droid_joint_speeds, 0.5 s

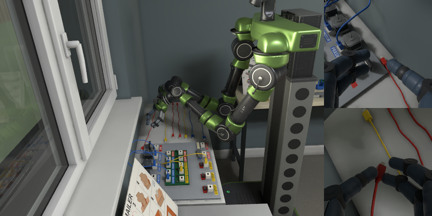R joints 6 8 117 147 73 10, 560 -384 100, 11 -43 -90, -86 41 -30, 9, tips 0 -9 144, 12 23 146, -12 11 144. L joints -41 22 97 139 72 -22, 619 -16 144, 50 61 -62, 77 -63 0, 23, tips 0 21 145, 12 -19 146, -12 -20 147. Torso joints 491. Base. Camera 457 1300 877, 6 -90 -44, -100 -3 -8

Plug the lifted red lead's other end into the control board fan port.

[0.37, -0.27, 0.33, 0.31, -0.15, 0.67, 1.00, 0.000, 0.000, 0.000, 0.000, 0.000, 0.000, 0.000, 0.000, 0.000, -0.17, 0.46, -1.05, -0.12, 0.04, 0.05, 0.82, 0.000, 0.000, 0.000, 0.000, 0.000, 0.000, 0.000, 0.000, 0.000, 0.000, 0.000, 0.000, 0.000]
